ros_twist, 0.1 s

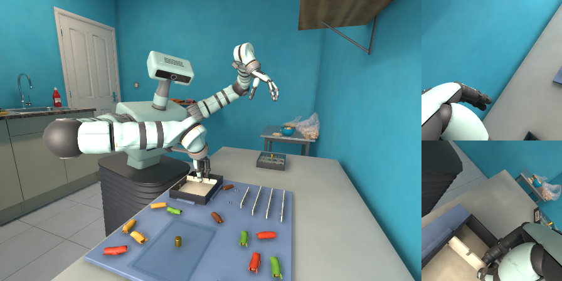R 482 -140 39, 0 0 -100, -18 98 0, 0, tips 13 34 104, 18 45 105, 3 46 105. L 561 159 302, 0 0 -100, -100 0 0, 81, tips 13 10 103, 18 -89 104, 3 -90 105. Camera 868 -657 329, -55 80 -24, 82 57 2

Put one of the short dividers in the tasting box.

right_twist: {linear: {x: 0.008, y: 0.003, z: -0.009}, angular: {x: 0.00, y: 0.00, z: 0.00}}
right_gripper: {position: 0.000}
right_thumb: {thumb_x: 0.000, thumb_y: 0.000, thumb_z: 0.000}
right_index: {index_x: 0.000, index_y: 0.000, index_z: 0.000}
right_middle: {middle_x: 0.000, middle_y: 0.000, middle_z: 0.000}
left_twist: {linear: {x: 0.000, y: 0.000, z: 0.000}, angular: {x: 0.00, y: 0.00, z: 0.00}}
left_gripper: {position: 0.081}
left_thumb: {thumb_x: 0.000, thumb_y: 0.000, thumb_z: 0.000}
left_index: {index_x: 0.000, index_y: 0.000, index_z: 0.000}
left_middle: {middle_x: 0.000, middle_y: 0.000, middle_z: 0.000}
